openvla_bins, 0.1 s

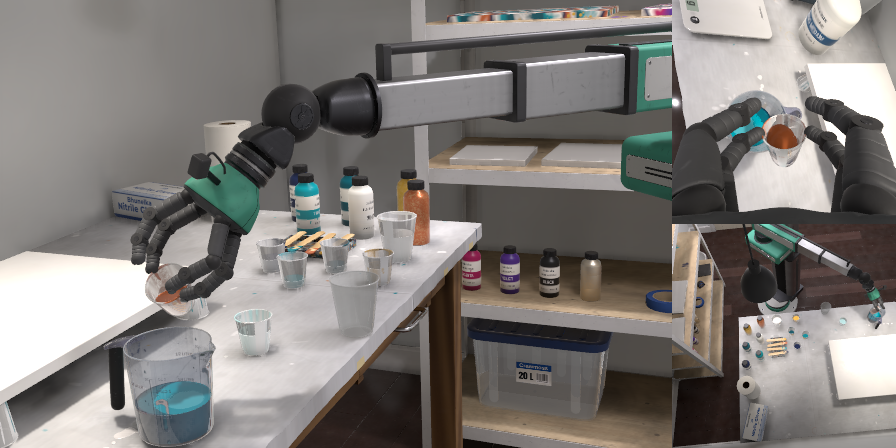R -205 58 1036, -61 79 -11, -74 -51 44, 44, tips 18 -31 146, 18 30 146, -18 31 147, -18 -31 146. Camera 511, -5 -97 -26

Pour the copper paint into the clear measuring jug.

128 130 128 136 119 128 91 128 128 128 128 128 128 128 128 128 128 128 128
